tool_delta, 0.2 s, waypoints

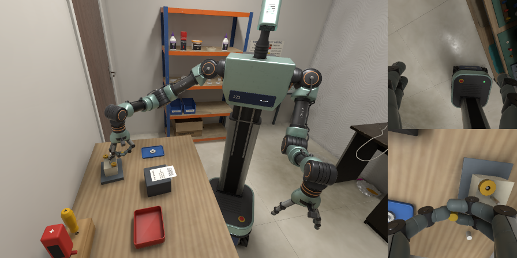R -325 620 743, -1 100 0, -85 0 -53, 0, tips 0 -11 130, 12 1 128, -12 10 132. L 418 639 437, 0 100 0, -96 0 28, 126, tips 0 75 145, 12 -74 147, -12 -74 147. Base. Camera 724, 3 52 86, 100 -5 0

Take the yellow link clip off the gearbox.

R517459523501501500500t500509494i500497498m500489494 L500500500 B500500500
